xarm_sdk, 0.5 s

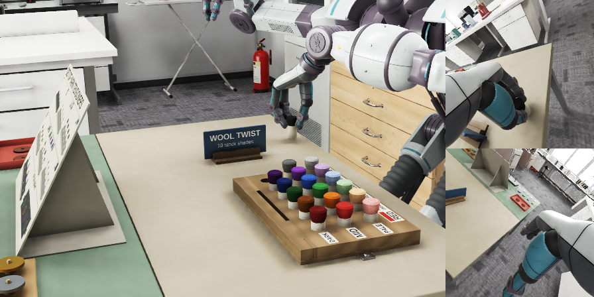R 470 -364 1157, 0 0 -100, 100 0 0, 119, tips 21 -14 152, 30 130 154, 6 130 155. L 543 16 904, 0 -1 -100, -29 96 -1, 16, tips 21 -38 153, 34 -75 155, 9 -75 154. Base. Camera 1621 1328 1366, -52 -80 -30, -83 55 -4
right.set_servo_cartesian([470.4, -363.7, 1156.7, 180.0, 0.0, 90.0])
right.set_gripper_position(850)
right.move_thumb(21.3, -13.6, 151.9)
right.move_index(29.9, 129.6, 153.6)
right.move_middle(5.8, 130.3, 154.5)
left.set_servo_cartesian([543.2, 15.5, 904.5, -179.5, -0.3, -162.9])
left.set_gripper_position(117)
left.move_thumb(21.4, -38.2, 152.9)
left.move_index(33.6, -74.8, 154.5)
left.move_middle(9.1, -75.4, 154.1)
base.move(0.0, 0.0, 0.0)

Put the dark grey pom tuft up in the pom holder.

right.set_servo_cartesian([470.2, -363.8, 1156.8, 180.0, 0.0, 90.0])
right.move_thumb(21.2, -13.5, 151.9)
right.move_index(30.0, 129.5, 153.6)
right.move_middle(5.7, 130.2, 154.5)
left.set_servo_cartesian([606.6, 73.3, 954.2, -179.4, -0.2, -161.7])
left.set_gripper_position(6)
left.move_thumb(22.3, -47.5, 150.6)
left.move_index(32.8, -71.1, 153.3)
left.move_middle(9.0, -71.9, 152.6)
